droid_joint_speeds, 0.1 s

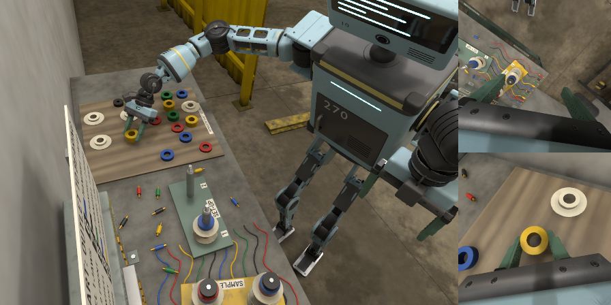R joints 88 71 -89 66 -61 32 -41, 584 -573 857, 62 19 -76, 29 -96 0, 48. L joints 141 39 -87 78 -71 115 -136, 506 268 1259, 0 0 -100, 0 100 0, 110. Torso joints 451. Base. Camera 985 259 1755, -51 -44 -74, -72 69 9

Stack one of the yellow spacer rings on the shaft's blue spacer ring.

[0.46, 0.03, -0.28, 0.67, -1.02, -0.03, 1.29, 0.65, 0.00, 0.00, 0.00, 0.00, 0.00, 0.00, 0.01, 0.00, 0.000, 0.000, 0.000, 0.00]
